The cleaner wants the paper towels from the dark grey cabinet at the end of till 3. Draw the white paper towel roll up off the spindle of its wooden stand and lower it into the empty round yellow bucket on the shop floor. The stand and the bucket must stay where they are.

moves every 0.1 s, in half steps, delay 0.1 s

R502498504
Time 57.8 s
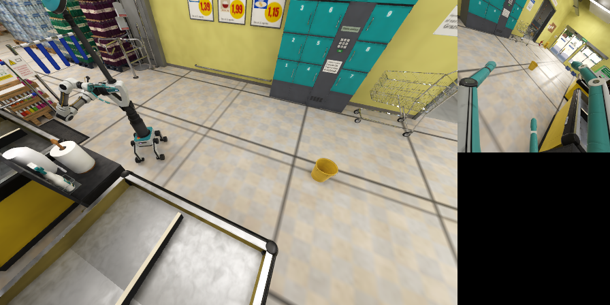C551 R223681580595530503507488401175t500404700i583548700m417548700e101726556

B502501499
B507505497
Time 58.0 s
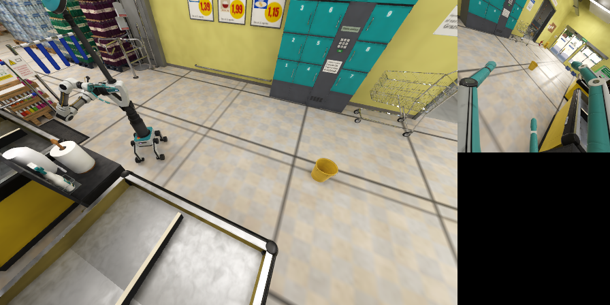C551 R223681580595530503507488401175t500404700i583548700m417548700e101726556

B515510494
B523515490
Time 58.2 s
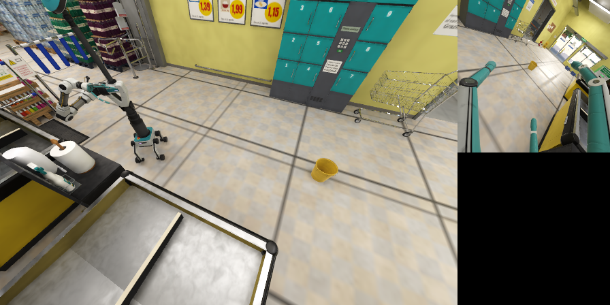C551 R224681578596529502506488401175t500404700i583548700m417548700e103726554

B531519486
B538524483
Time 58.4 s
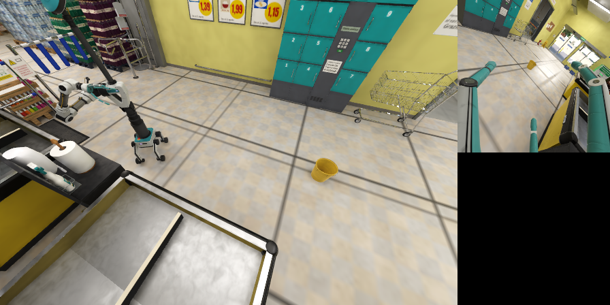C551 R227681572596530500504488401175t500404700i583548700m417548700e106726550

B544528481
B550531479
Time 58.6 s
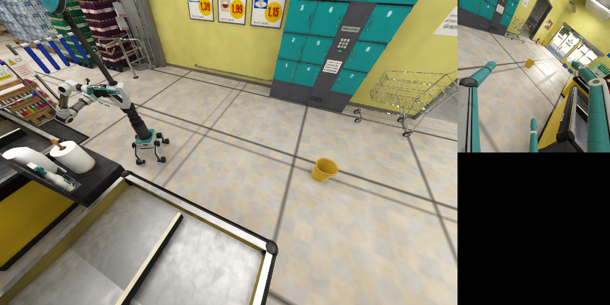C551 R230681565596530498502488401175t500404700i583548700m417548700e107726547

B555533477
B558535475
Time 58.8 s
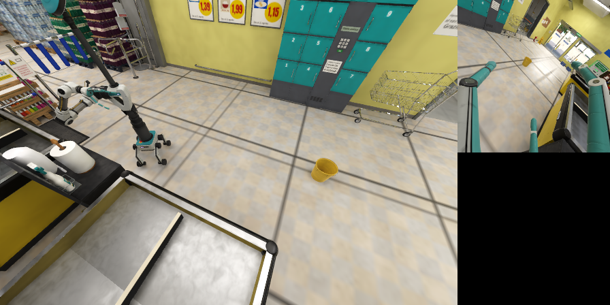C551 R236681554595530496499488401175t500404700i583548700m417548700e112726541

B561537474
B563539473
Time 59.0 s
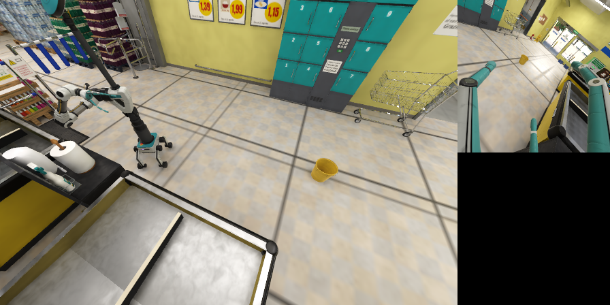C551 R242681538595530491494488401175t500404700i583548700m417548700e118726528

B564539473
B564539473
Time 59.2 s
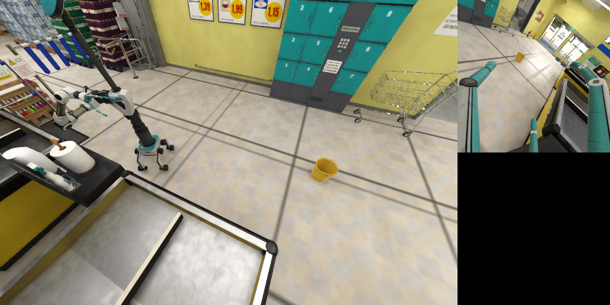C551 R247681524595530488491489401175t500404700i583548700m417548700e123726519

B563538473
R500498502 B560537474
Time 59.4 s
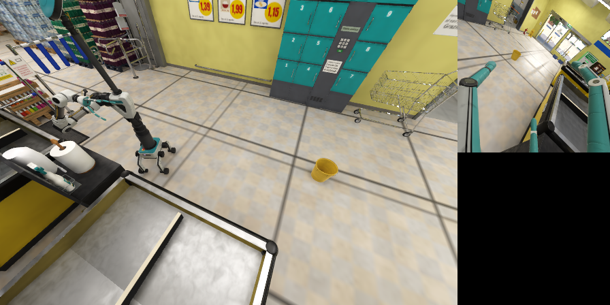C551 R250681514594530485488488401175t500404700i583548700m417548700e125726515

B556535476
B552532477
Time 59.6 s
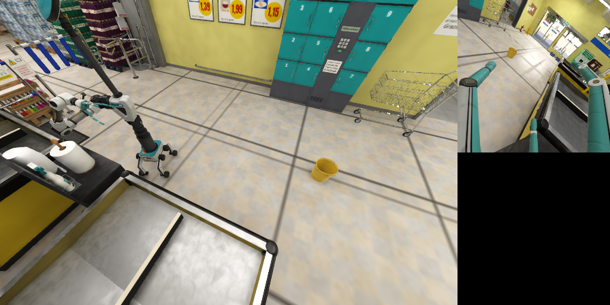C551 R254681497594530481483489402175t500404700i583548700m417548700e130726502

B547529479
B542526482
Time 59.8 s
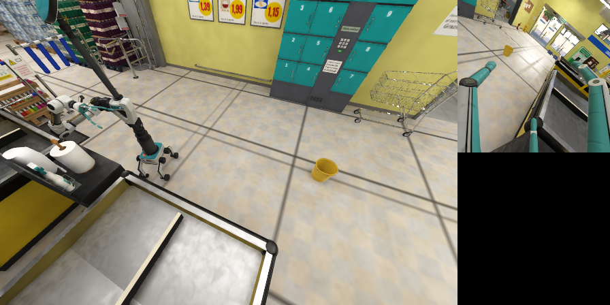C551 R256681489593530478481489402175t500404700i583548700m417548700e131726498

B535522485
B528517488
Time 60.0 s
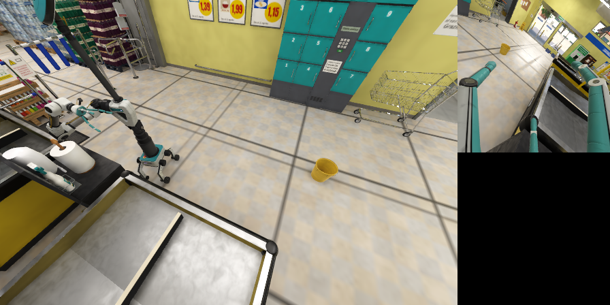C551 R258681478592530476478489403175t500404700i583548700m417548700e134726489

B519512492
B512508495
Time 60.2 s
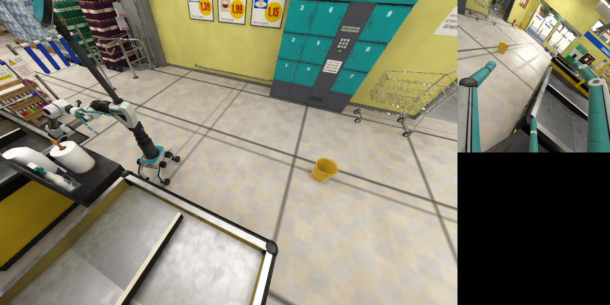C551 R259681474592530475477489403175t500404700i583548700m417548700e135726487

hold
hold
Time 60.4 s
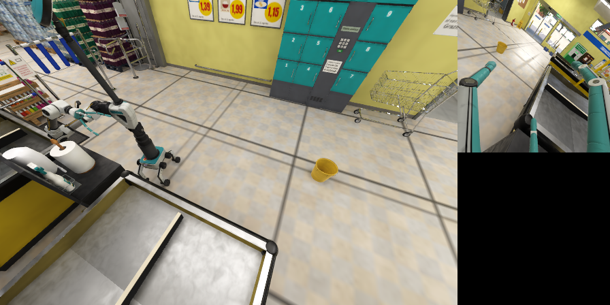C551 R259681471592530474477489403175t500404700i583548700m417548700e135726485

hold
hold
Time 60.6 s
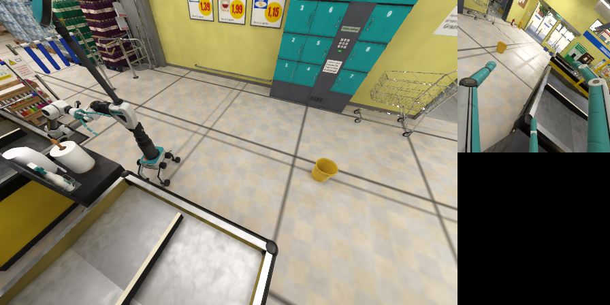C551 R259681472592530474477488403175t500404700i583548700m417548700e135726485

hold
hold
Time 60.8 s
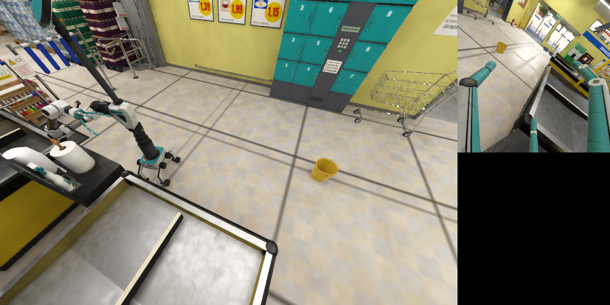C551 R259681472592530474477489403175t500404700i583548700m417548700e135726485

hold
hold
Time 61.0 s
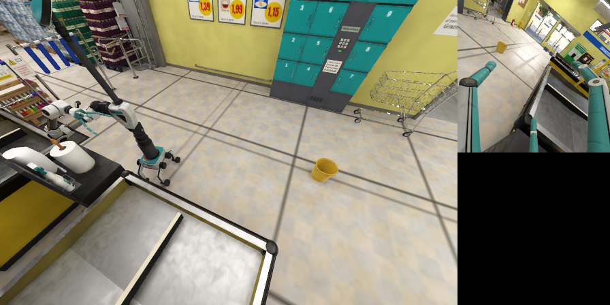C551 R259681472592530474477488403175t500404700i583548700m417548700e136726485

R504492492506504512500
R506484480512510526500
R508474462518522546500
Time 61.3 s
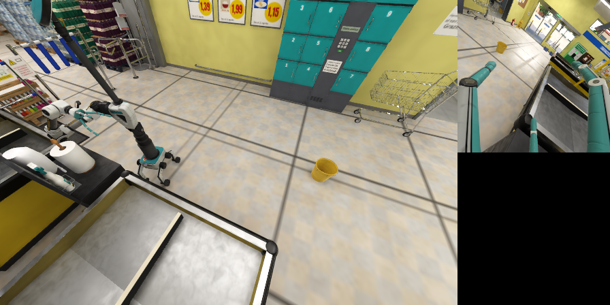C551 R259681471591532474476489403175t500404700i583548700m417548700e137722483

R510468446520536564500
R506468430514552574500
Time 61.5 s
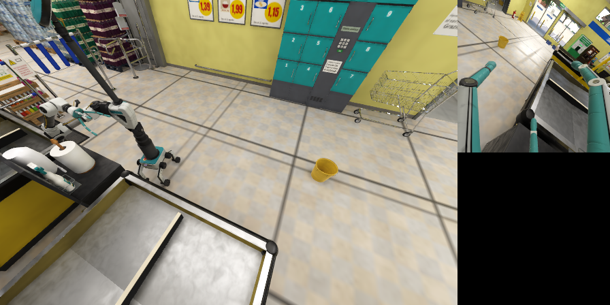C551 R259680469587540472474491404175t500404700i583548700m417548700e138716482

R502472418504566580500
R493482406486572580500
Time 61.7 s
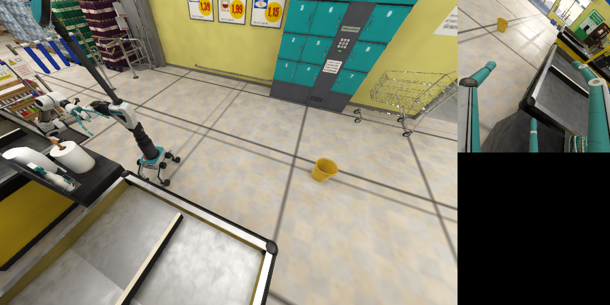C551 R259679461570561464462489408175t500404700i583548700m417548700e146689479

R481492398470570580500e578302538
R459500394450554580500e550332558
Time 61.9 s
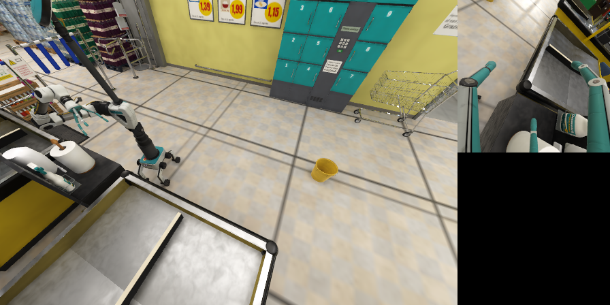C551 R257679453548573451450477417175t500404700i583548700m417548700e153673480

R435506398438536582500e516362572
R405506413435510586500e478410570
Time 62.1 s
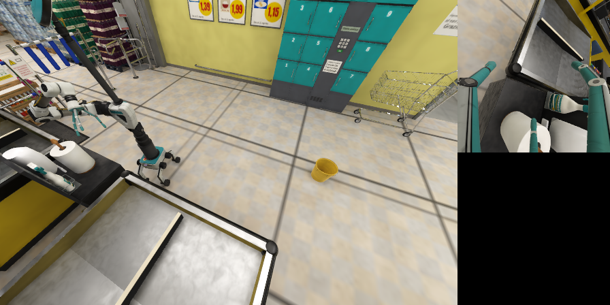C551 R253679444524574437446456429175t500404700i583548700m417548700e156661485

R378506437445488590500e442454566
R358500469469468584500e404494565
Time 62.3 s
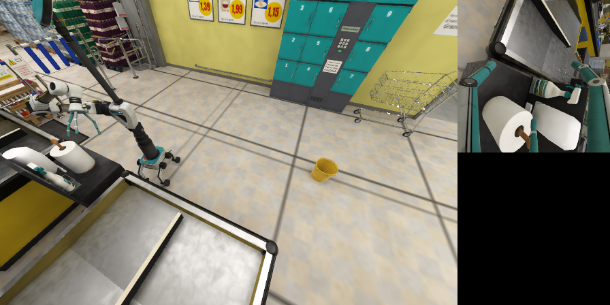C551 R247679438509567427452438438175t500404700i583548700m417548700e156657488

R344496497498458572500
R338498521528456550500
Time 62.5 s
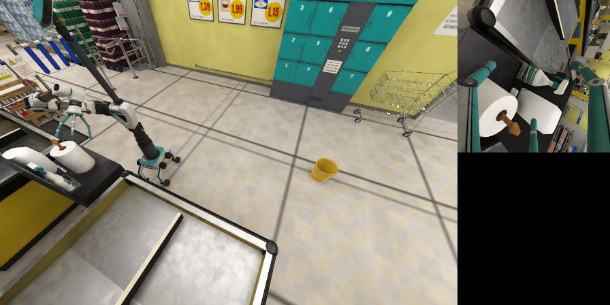C551 R232679433498559419478421443175t500404700i583548700m417548700e145656496

R340504535550460530500
R356518537566472512500
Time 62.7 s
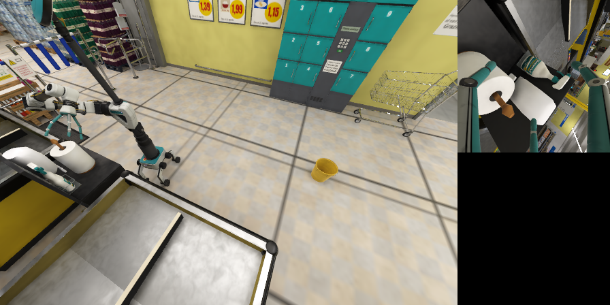C551 R219679435498564423496423436175t500404700i583548700m417548700e134660501

R380528533572482502500e436536542
R418526526566494500500e468506532
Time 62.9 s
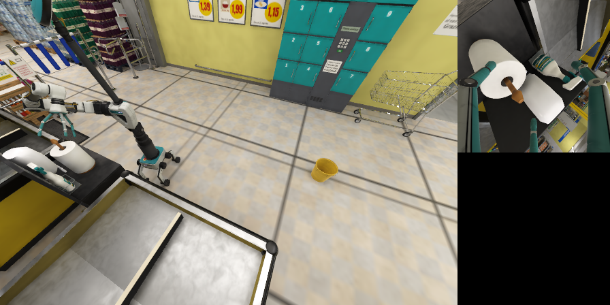C551 R207681439502576436504436424175t500404700i583548700m417548700e128664504

R450518518554500500500e492480526
R476506512534502502500
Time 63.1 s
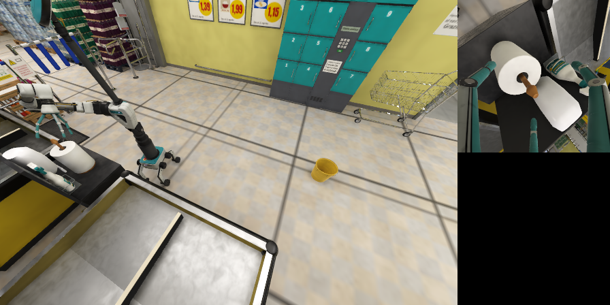C551 R202684441503585447505447415175t500404700i583548700m417548700e127664506

hold
hold
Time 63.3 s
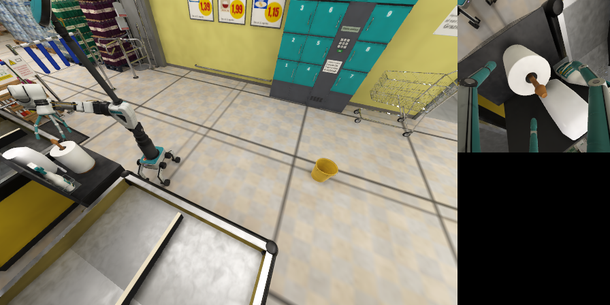C551 R199686443503591459505459409175t500404700i583548700m417548700e128661507

hold
hold
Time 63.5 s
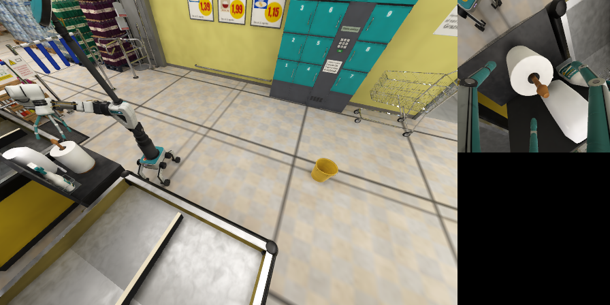C551 R198686443502592461505460408175t500404700i583548700m417548700e128661507

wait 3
R504498504
R506496504
